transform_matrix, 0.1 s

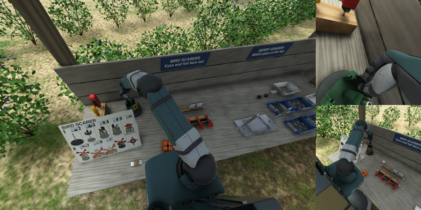R 653 298 121, -13 -22 -97, 77 59 -24, 15, tips 15 27 124, 21 57 126, 5 57 125. Base. Camera 13 160 852, 59 -11 -80, -17 -98 0
matrix: -0.623 0.771 -0.135 0.653 0.777 0.588 -0.225 0.298 -0.094 -0.245 -0.965 0.121; gripper: 0.015; thumb: 0.015 0.027 0.124; index: 0.021 0.057 0.126; middle: 0.005 0.057 0.125
base: 0.000 0.000 0.000

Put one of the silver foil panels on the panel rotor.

matrix: -0.589 0.794 -0.149 0.655 0.805 0.559 -0.201 0.295 -0.076 -0.238 -0.968 0.140; middle: 0.004 0.057 0.125
